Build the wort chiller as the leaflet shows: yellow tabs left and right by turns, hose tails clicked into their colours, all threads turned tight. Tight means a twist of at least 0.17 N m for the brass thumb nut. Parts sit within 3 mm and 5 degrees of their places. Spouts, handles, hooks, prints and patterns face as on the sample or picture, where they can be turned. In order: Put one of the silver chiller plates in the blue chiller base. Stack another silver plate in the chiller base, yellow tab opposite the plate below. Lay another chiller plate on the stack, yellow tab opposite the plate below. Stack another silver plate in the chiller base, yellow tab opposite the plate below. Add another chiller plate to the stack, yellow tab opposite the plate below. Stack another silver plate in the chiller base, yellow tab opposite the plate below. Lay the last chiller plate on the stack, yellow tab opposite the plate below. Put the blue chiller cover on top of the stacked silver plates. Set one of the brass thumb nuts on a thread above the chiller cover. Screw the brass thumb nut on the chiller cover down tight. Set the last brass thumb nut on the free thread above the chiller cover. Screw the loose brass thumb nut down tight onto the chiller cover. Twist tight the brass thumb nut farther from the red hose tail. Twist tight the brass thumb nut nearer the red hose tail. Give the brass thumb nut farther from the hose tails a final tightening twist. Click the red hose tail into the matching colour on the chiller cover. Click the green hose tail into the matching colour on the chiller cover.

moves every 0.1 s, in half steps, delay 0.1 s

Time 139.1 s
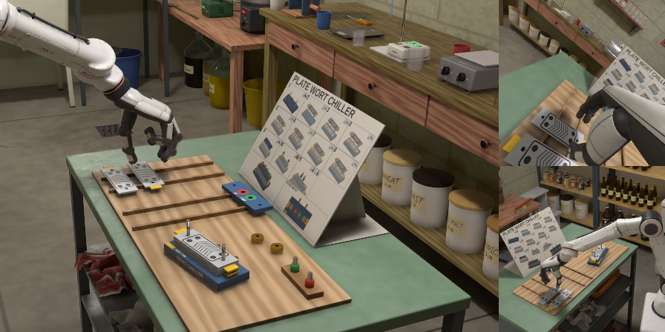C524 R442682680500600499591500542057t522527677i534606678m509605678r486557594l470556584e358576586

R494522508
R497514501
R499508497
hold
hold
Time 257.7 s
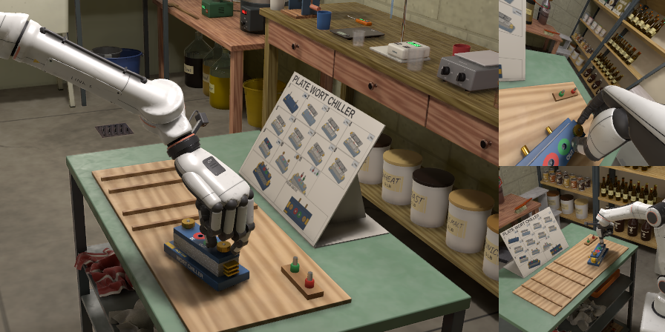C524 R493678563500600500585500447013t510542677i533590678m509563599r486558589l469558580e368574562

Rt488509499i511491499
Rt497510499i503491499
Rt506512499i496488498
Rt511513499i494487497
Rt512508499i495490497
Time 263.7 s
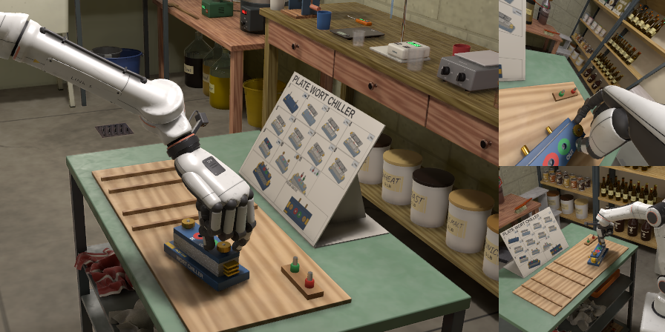C524 R493678563500600500585500447007t504546677i539586678m509563599r486558589l469558580e368574562

Rt505512499i497489498
Rt511513499i493487497
Rt512508499i494490497
Ri494491497
Rt511507498i494491496
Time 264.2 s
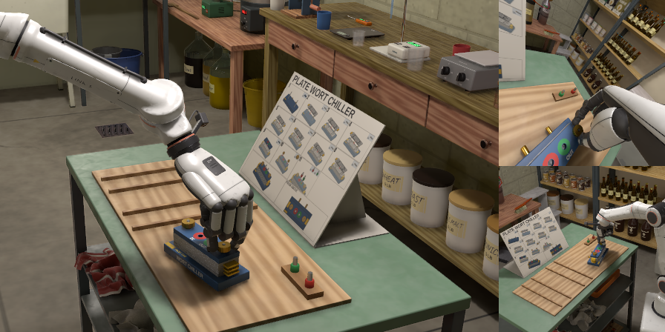C524 R493678563500600500585500447000t507551677i537582679m509563599r486558589l469558580e368574562

Rt512508498i494491496
Rt512509497i493490495
Rt513510497i493490496
Rt513511496i493489496
Rt512513496i495488496
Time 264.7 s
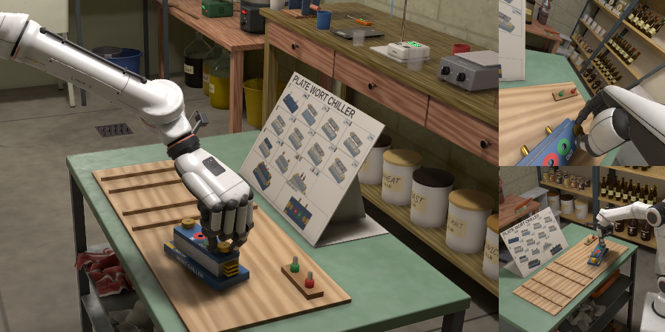C524 R493678563500600500584500447009t517545677i526587679m509563599r486558589l469558580e368574562

Rt510514496i496487496
Rt504500499i497501499
R499498502t502497499i498503499
Rt501496500i500505500
Rt497498500i503503500
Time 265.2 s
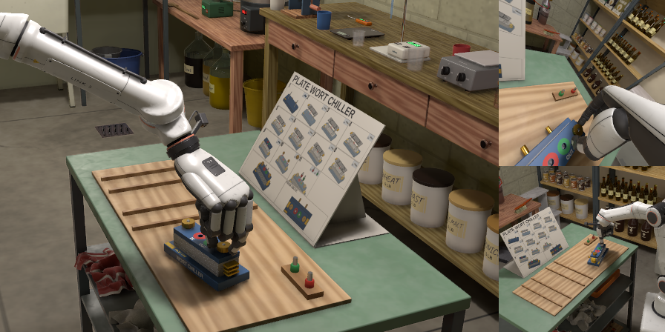C524 R493678563500600500585500447014t521541677i522590678m510563599r486558589l469558580e368574562

Rt490501500i510500500
Rt484505500i515495500
Rt484509500i515492500
Rt491509500i508492500
Rt501511499i500490498
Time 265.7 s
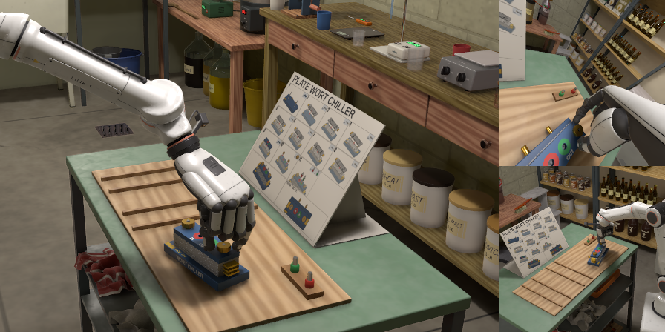C524 R493678563500600500585500447004t502548677i540584678m509563599r486558589l469558580e368574562

Rt509513498i494487497
Rt510512498i493487496
Rt511507499i494491497
Rt512507499
Rt512507499i494491497
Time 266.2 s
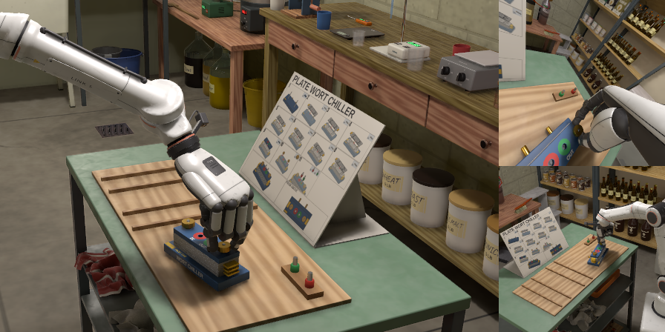C524 R493678563500600500585500447001t507551677i536582678m509563599r486558589l469558580e368574562

Rt513508498i494491496
Rt514509497i493491496
Rt514511496i493490495
Rt513512496i493488496
Rt511514496i495487496
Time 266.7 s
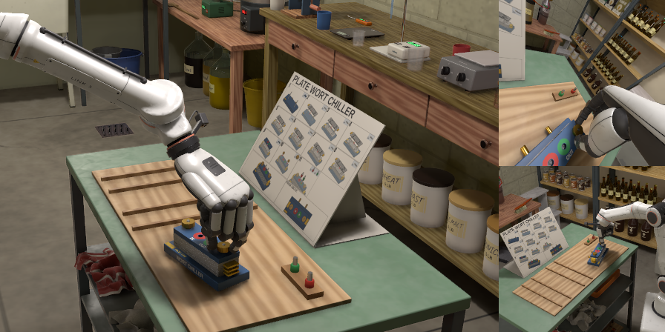C524 R493678563500600500584500447009t517545677i526587678m509563599r486558589l469558580e368574562

Ri498487496
Rt502498499i498502499
Rt501495499i499505499
Rt499496500i501504500
Rt493499500i507502500
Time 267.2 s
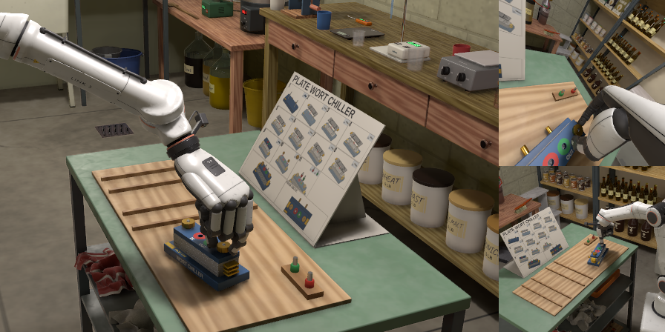C524 R493678563500600500585500447016t520540677i523592678m510563599r486558589l469558580e368574562

Rt486503500i514497500
Rt483508500i516493500
Rt488509500i511491500
Rt497510499i503491499
Rt507512499i496488498
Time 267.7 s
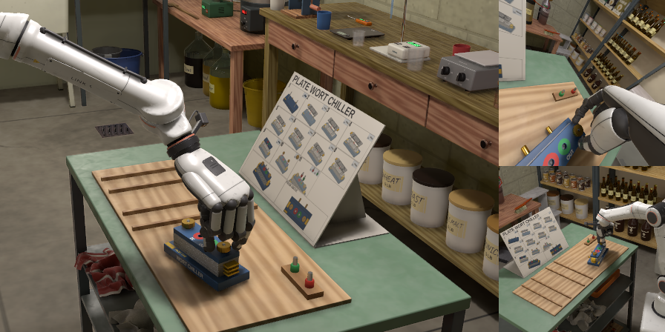C524 R493678563500600500585500447002t502550677i540582678m509563599r486558589l469558580e368574562

Rt511513499i494487497
Rt511508500i494490498
Rt511507499i494491497
Rt512507498i494491496
Rt513508497i494491495
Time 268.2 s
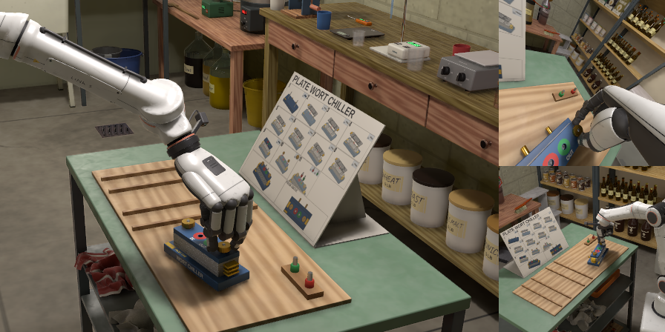C524 R493678563500600500585500447002t508549677i535583679m509563599r486558589l469558580e368574562

Rt513509497i493491495
Rt514510497i493490496
Rt514512497i493489496
Rt512513496i494488496
Rt510514496
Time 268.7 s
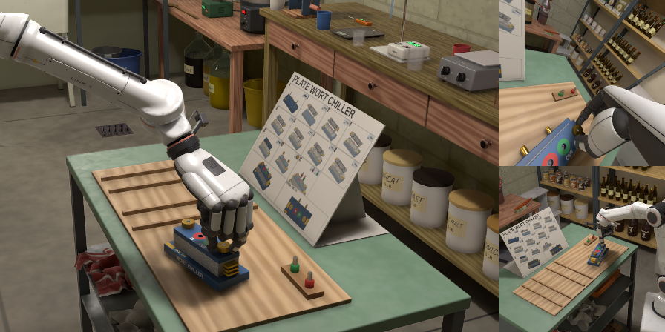C524 R493678563500600500584500446010t519545677i523588678m509563599r486558589l469558580e368574562

Rt503499499i497501499
Rt501496500i499504500
Ri500504500
Rt496498500i505503500
R498500499t488501500i511499500
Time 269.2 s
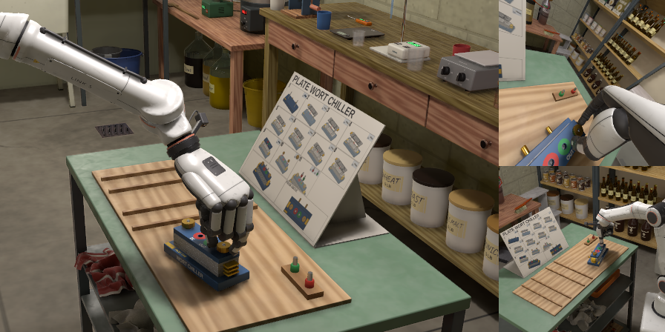C524 R493678563500600500585500447015t520541677i523592678m509563599r486558589l469558580e368574562

Rt483506500i515494500
Rt485509500i514492500
Rt494509499i507491499
Rt503511499i499490498
Rt510513498i494487497
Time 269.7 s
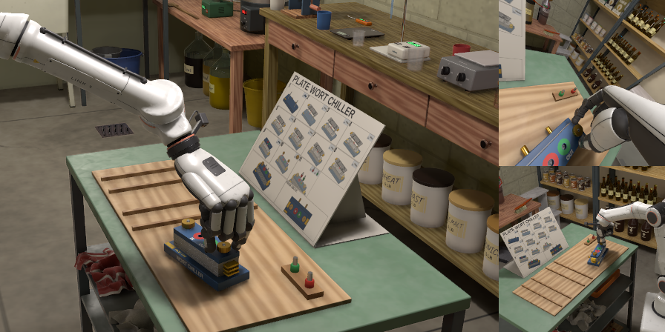C524 R493678563500600500584500446000t504552677i540582678m509563599r486558589l469558580e368574562

Rt512508499i494490497
hold
Rt512507499i494491497
Rt512508498i493491496
Rt513509498i493491496
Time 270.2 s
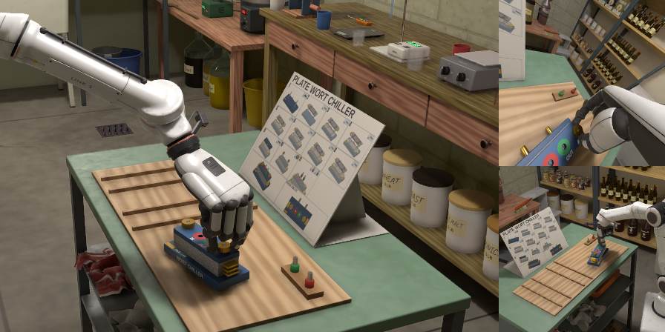C524 R493678563500600500585500447004t509549677i534584679m509563599r486558589l469558580e368574562

Rt514510497i493490496
Rt513511496i493489495
Rt513512496i494488496
Rt511514496i496487496
Rt504500500i496500500
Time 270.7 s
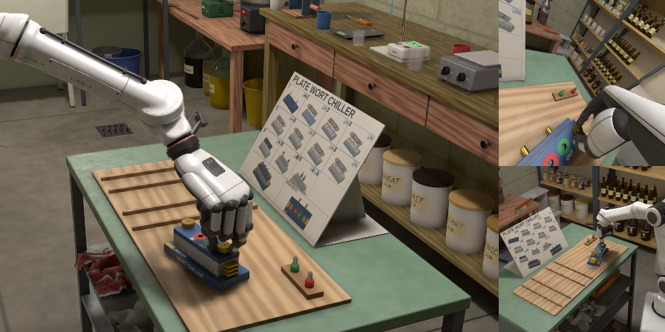C524 R493678563500600500585500447009t520545677i524588678m509563599r486558589l469558580e368574562

Rt502498500i498502500
Rt501496499i500504499
Rt499497499i503503499
Rt492499500i508501500
Rt485504500i514497500
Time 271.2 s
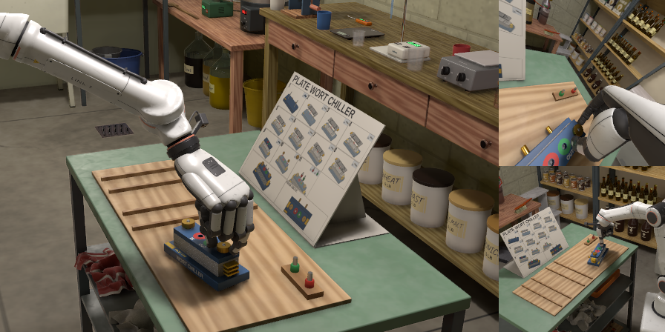C524 R493678563500600500585500447015t516541677i528591678m509563599r486558589l469558580e368574562

Rt483508500i515493500
Rt489509500i510491500
Rt499510500i501490499
Rt507512499i495488497
Rt511513498i493487496
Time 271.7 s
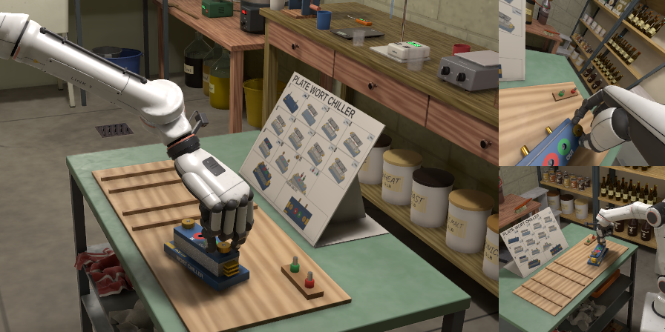C524 R493678563500600500584500447000t504553677i538581678m509563599r486558589l469558580e368574562

Rt512507499i495490497
Ri495491497
Rt512507499i494491497
Rt512508498i493491496
Rt513509497i493490496
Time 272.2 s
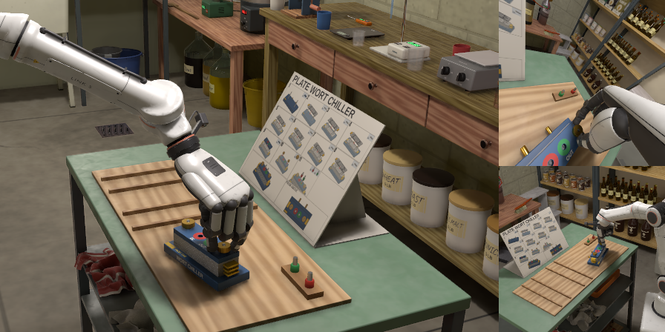C524 R493678563500600500585500447005t510548677i533585679m509563599r486558589l469558580e368574562

Rt514510496i493490495
Rt513512496i493489496
Rt512513496i494488496
hold
Rt504499500i498501500
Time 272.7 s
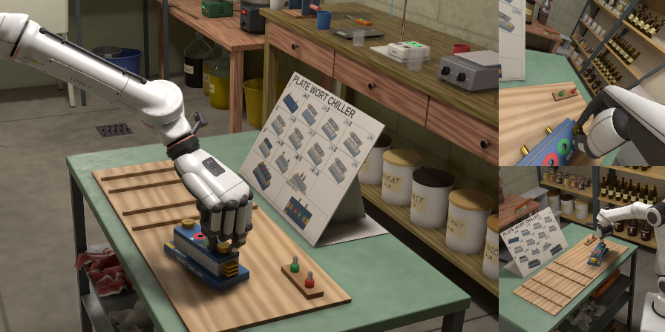C524 R493678563500600500585500447010t520544677i522588678m509563599r486558589l469558580e368574562

Rt502496500i500504500
Rt500496500i500505500
Rt495498499i505503499
Rt487502500i512498500
Rt483507500i516493500
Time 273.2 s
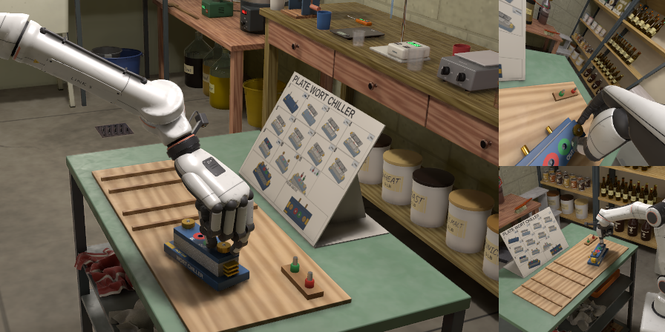C524 R493678563500600500585500447015t515541677i528591678m509563599r486558589l469558580e368574562

Rt486509500i513492500
Rt495510500i505490499
Rt505511499i497489498
Rt510513498i493487496
Rt512508499i494490497
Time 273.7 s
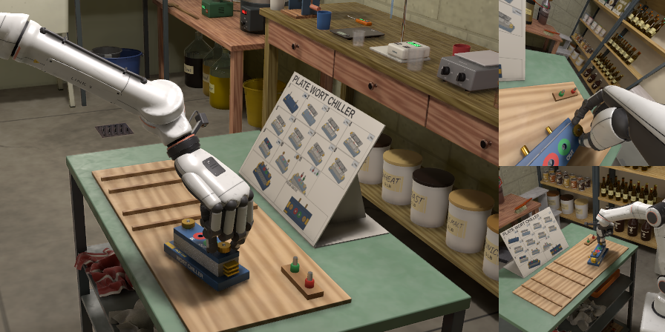C524 R493678563500600500585500447000t504553676i538581678m509563599r486558589l469558580e368574562

Ri495491497
Rt512507499i494491497
Rt512508498
Rt513508497i493491496
Rt514509496i493490495
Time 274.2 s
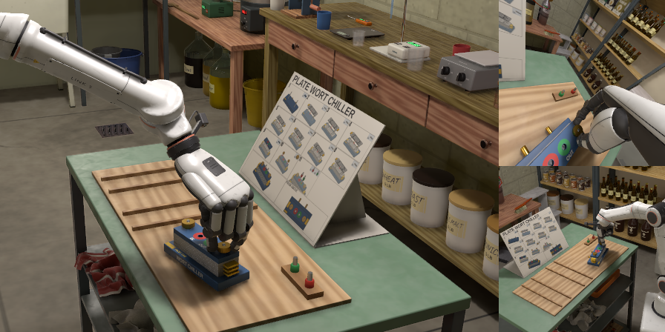C524 R493678563500600500585500447004t509548677i533584679m509563599r486558589l469558580e368574562

Rt514511496i493489495
Rt513513496i494488496
Rt512514496i496488496
Rt506500500i496501500
Rt503497500i498504500
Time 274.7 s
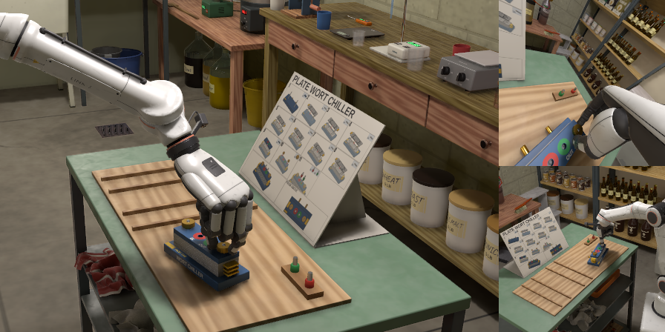C524 R493678563500600500585500447011t519543677i522588678m509563599r486558589l469558580e368574562

Rt502496500i499505500
Rt498497500i503503500
Rt491500500i510500500
Rt484505500i515495500
Rt484509500i515492500
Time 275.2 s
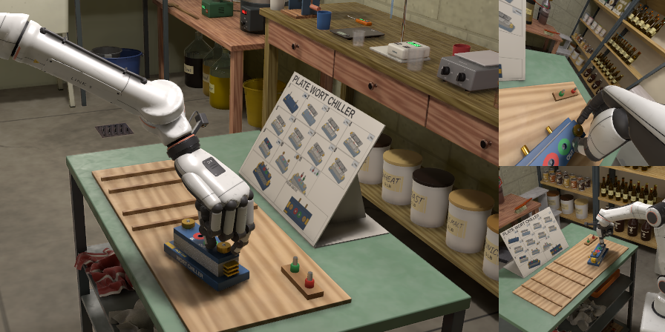C524 R493678563500600500585500447014t511542677i532591679m509563599r486558589l469558580e368574562

Rt491510499i508491499
Rt501511499i500490498
Rt509513499i494488497
Rt510512498i493487496
Rt511507499i494490497
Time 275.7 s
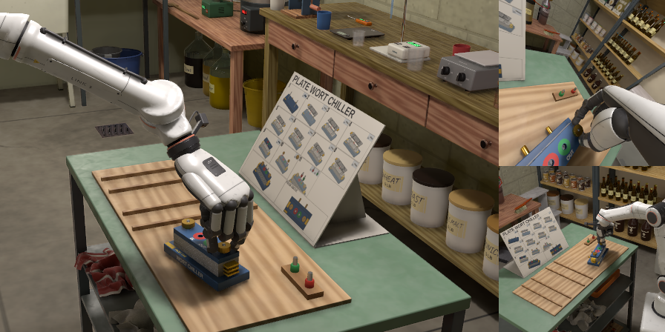C524 R493678563500600500585500447000t504553676i537581678m509563599r486558589l469558580e368574562

Rt512506499i495491497
Rt513507499i494491496
Rt513508498i493491496
Rt514509497i493490495
Rt515510497i493489496
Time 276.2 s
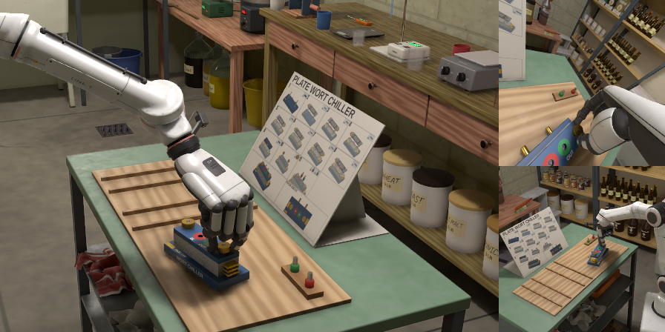C524 R493678563500600500585500447006t511547677i530586678m509563599r486558589l469558580e368574562

Rt514511496i494488496
Rt513513496i495488496
Rt511514496
Rt505498500i497502500
Rt504496500i499505500
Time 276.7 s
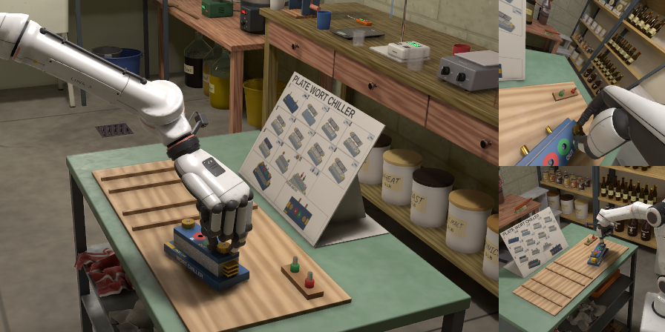C524 R493678563500600500585500447010t518544677i523588678m509563599r486558589l469558580e368574562

Rt502496500i501505500
Rt494499500i507502500
Rt486503500i513497500
Rt483508500i516493500
Rt487509499i511491499
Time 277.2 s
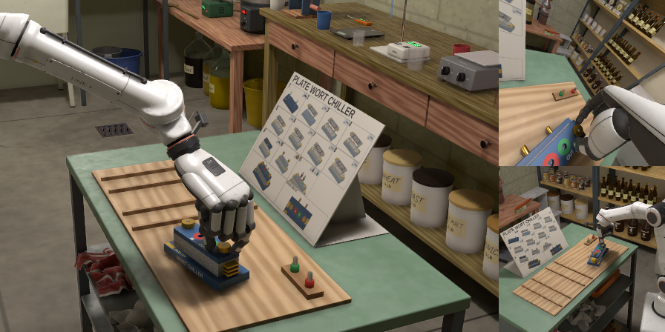C524 R493678563500600500584500447008t505545677i538587679m509563599r486558589l469558580e368574562

Rt497510499i503491498
Rt506512499i496489498
Rt510513499i493487497
Rt511508500i494490498
Rt512507500
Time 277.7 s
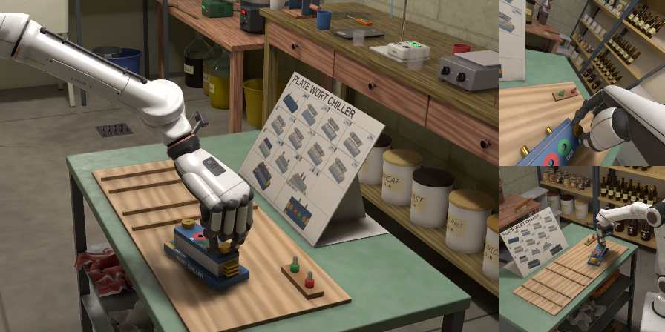C524 R493678563500600500585500447000t505553677i537581679m509563599r486558589l469558580e368574562

Rt513507499i495491496
Rt513507498i493491496
Rt514507497i492491495
Rt516508497i492490495
Rt516510497i493489496
